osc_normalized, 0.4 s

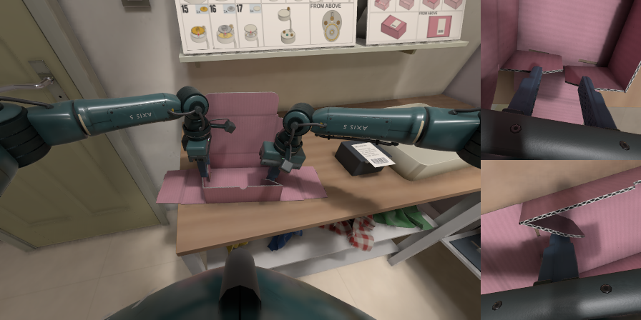R 471 -92 59, 0 20 -98, -1 98 20, 0. L 499 107 80, 0 -1 -100, -100 -1 0, 44. Base. Head 0 43. Camera 111 0 470, 73 0 -68, 0 -100 0

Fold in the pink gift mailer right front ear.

[0.084, -0.502, 0.126, -0.240, 0.001, -0.001, 0.99, 0.000, 0.000, 0.000, 0.000, 0.000, 0.000, 0.19, 0.000, 0.000, 0.000, 0.000, 0.000]
